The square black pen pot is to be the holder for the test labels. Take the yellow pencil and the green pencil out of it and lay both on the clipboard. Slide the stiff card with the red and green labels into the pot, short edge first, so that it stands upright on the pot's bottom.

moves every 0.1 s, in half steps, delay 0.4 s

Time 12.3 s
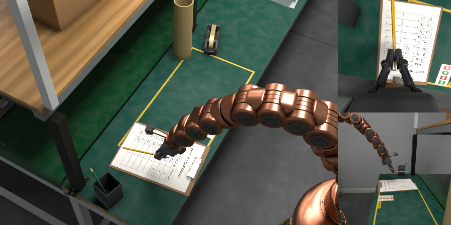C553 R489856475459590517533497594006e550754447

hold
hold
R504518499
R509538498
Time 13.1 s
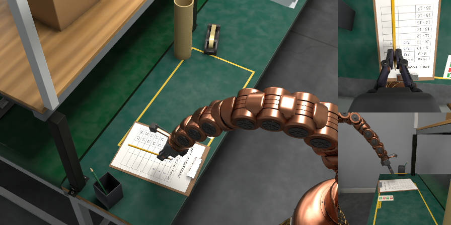C553 R491859475460590518541500591006e549756447

R507534499
R502526499501500502514
R500516500
hold
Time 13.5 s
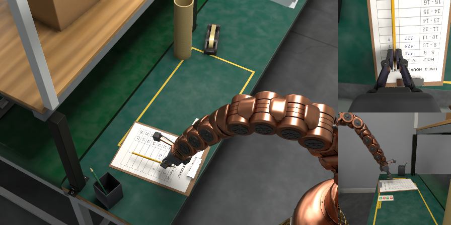C553 R494872474461590517540500591006e546764448

hold
hold
hold
hold
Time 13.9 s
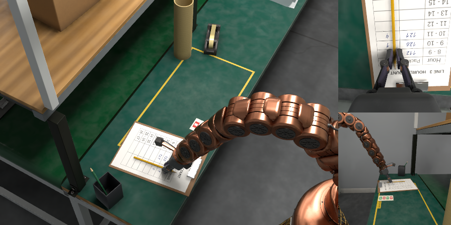C553 R494877474460590518540500591016e546767449

R506480498
R511458494500498500510
R508442488504490499500
R500442487509478498500
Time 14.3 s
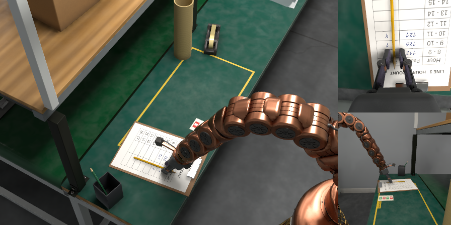C553 R494877474460590518540500591020e546767449

R490458488513470497500
R482476491515466496500
R477486490516462495500
R475486492516462497500
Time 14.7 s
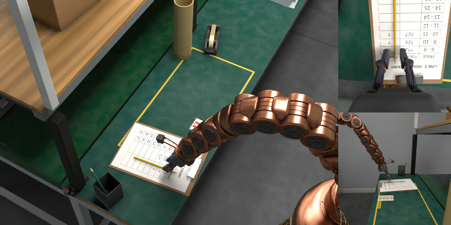C553 R496866471459589518533497594030e550759446

R475488492516462497500
R477488490516464497500
R477488490516464497500
R478490492516464497500
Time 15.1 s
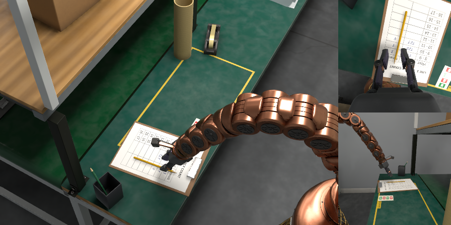C553 R491862470457589517508485599030e550757444

R478490492516464497500
R478490489517464499500
R478488489517464499500
R477488490517464499500
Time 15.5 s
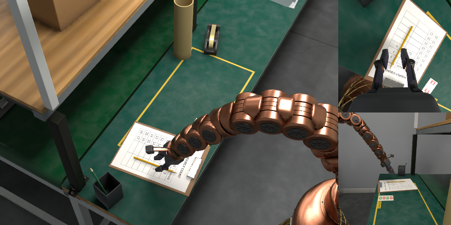C553 R486860468454588516482474595030e549756444

R477488493517464499500
R475488492517464499500
R475488492519464498500
R477488490519464498500
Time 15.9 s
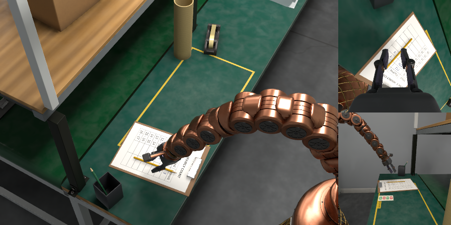C553 R482858466452586514458463583030e548756445

R477488490518464501500
R477488490518464501500
R478488492518466501500
R477486490518466501500
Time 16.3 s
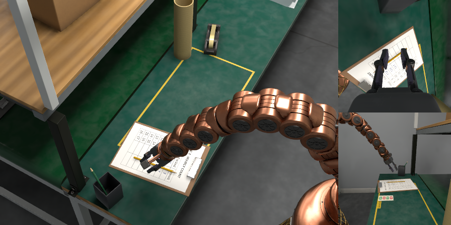C553 R477855464450586513438454563030e547756445

R475486492520464499500
R475486492520464499500
R475486492518466501500
R477488490518466501500
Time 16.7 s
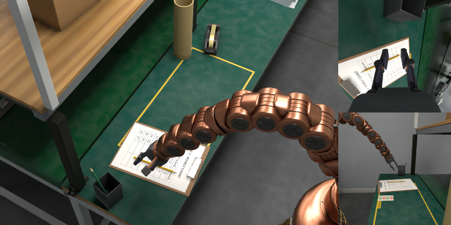C553 R472853462447584511425447539030e546756446

R477490490520464499500
R478490489521464501500
R478488492521466501500
R477488490520466502500
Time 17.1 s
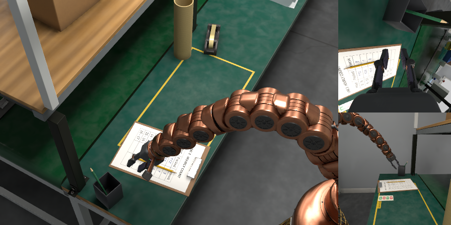C553 R467850460445583509418444515030e545756447

R475488492520466502500
R477488490521466501500
R477488490521466501500
R477488490520466502500
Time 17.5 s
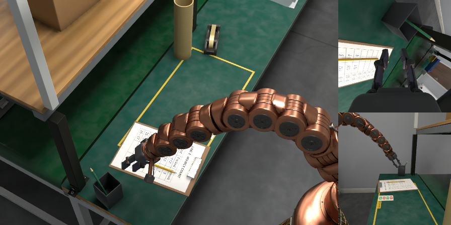C553 R463848458443582507418444485030e544757448

R475488492521466504500
R477490490522466502500
R478490489522468502500
R477488490522468502500
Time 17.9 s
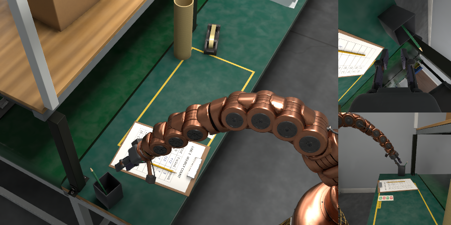C553 R457845456440580504428448454030e543759448

R477486493522466502500
R475486492522466502500
R477488490521466504500
R475486492522468505500
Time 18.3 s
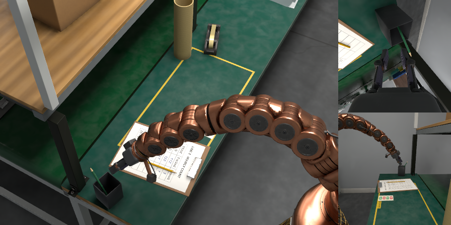C553 R453843454439579502440455433030e542761448

R481490492519474505500
R485492491515480503500
R492496496508488501500
hold
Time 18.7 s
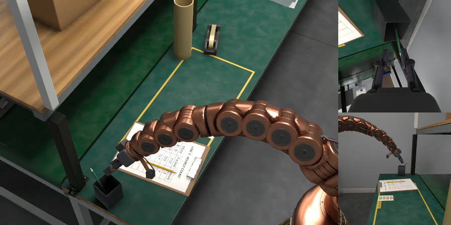C553 R447840452437577499462468413030e540764446

hold
hold
R487516500
R472532500
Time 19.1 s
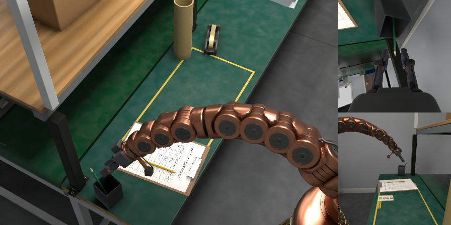C553 R445839451436577498472474408030e539764444

R462546497
R463544496501500502490
R469536499
R478526498
R489512499
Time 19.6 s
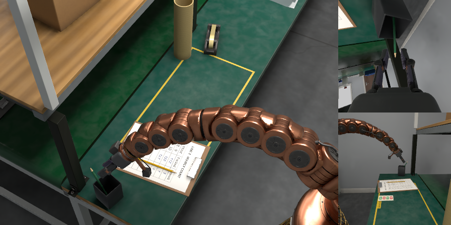C553 R442843451436577498471474408030e536768443

R496504501
R500498500498500501500
R501500502498500501487
hold
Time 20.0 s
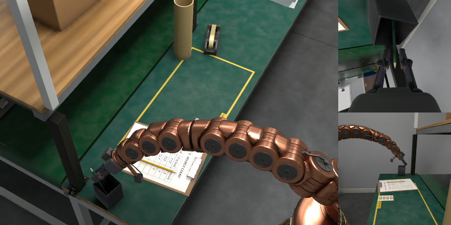C553 R436851451436577498472474408020e529778439

hold
hold
hold
hold
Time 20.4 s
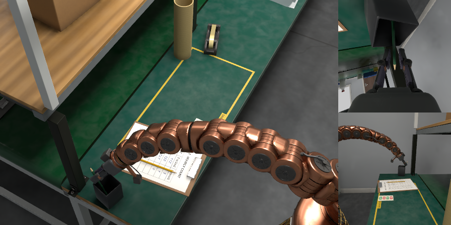C553 R435851451436577498472473408020e529778439

R500498500500500500497
hold
hold
hold
hold
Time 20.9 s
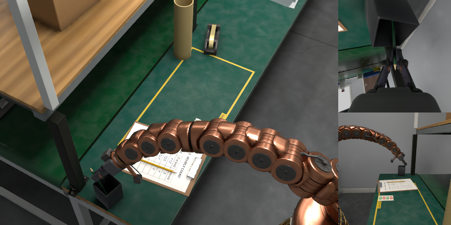C553 R436851451436576498472473408007e530778439

hold
R499500498
Re498494504
Re496486511
hold
R503502500e499488511
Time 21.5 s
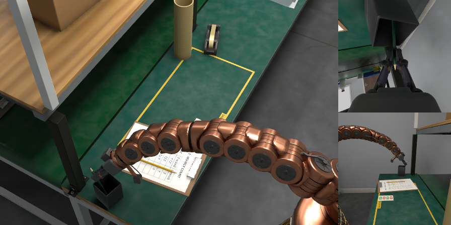C553 R435851451436576498472473408007e529778439

Re492488512
hold
Re495494507
hold
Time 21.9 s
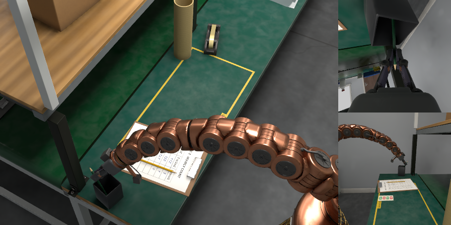C553 R435850450435576498472474408007e529776440

R501500502e498492507
Re497492505
hold
R500500500
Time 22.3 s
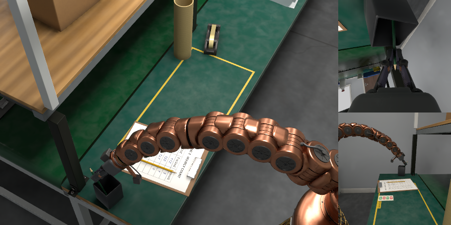C553 R435851451436576498472474408007e528774442

hold
R500500500
hold
R500500500
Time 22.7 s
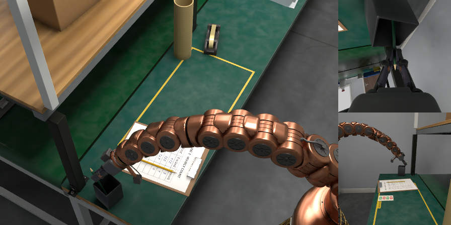C553 R435851451435576498472474408007e528773443

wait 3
R497480505e504500512
R489456512e507492515
R487432518
R482414519
R479396525496500498500
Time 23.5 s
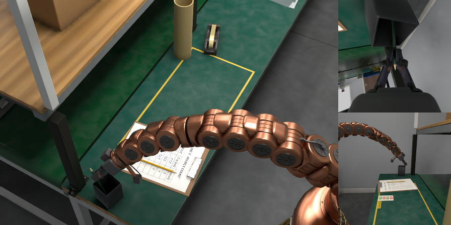C553 R435850451435576498472473408007e527772443

R480404529494506499500
R494432528489518499500
R509458527482528499500
R521484519479532499500
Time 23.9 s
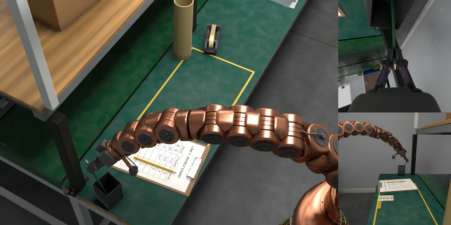C553 R431836454436577498472474408007e528768447

R526502513479532499500
R529512510479534496500
R527508511480534498500
R527508511479534499500
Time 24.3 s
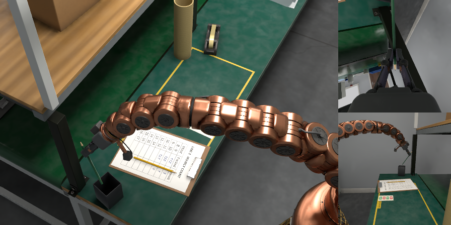C553 R431823460436577500459466416007e530763449

R528510513479534499500
R529512510480534498500
R529512510480534498500
R527506511480534501500
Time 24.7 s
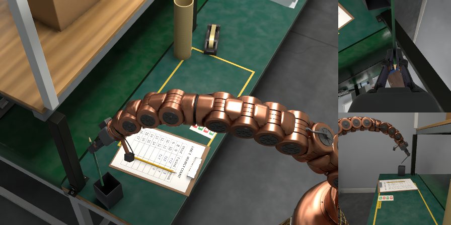C553 R437825462437578504440455434007e533759448

R527506514480534501500
R528512513479534499500
R527514511479534499500
R529512510480534501500
